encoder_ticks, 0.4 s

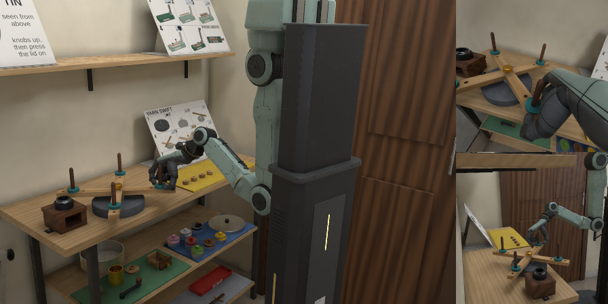R joints -5 -9 127 23 -80 8, 472 160 894, -7 42 -91, 99 16 0, 30, tips 22 22 130, 22 90 131, 8 52 88, -13 48 79. Torso joints 660. Base. Camera -822 855 1504, 75 -59 -30, -61 -79 2
1987,1943,3497,2305,1134,2141,30,22,22,130,22,90,131,8,52,88,-13,48,79,660,0,0,2048

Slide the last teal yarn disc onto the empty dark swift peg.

2021,1956,3519,2324,1090,2128,30,22,23,130,22,90,131,8,52,89,-14,48,79,660,0,0,2048
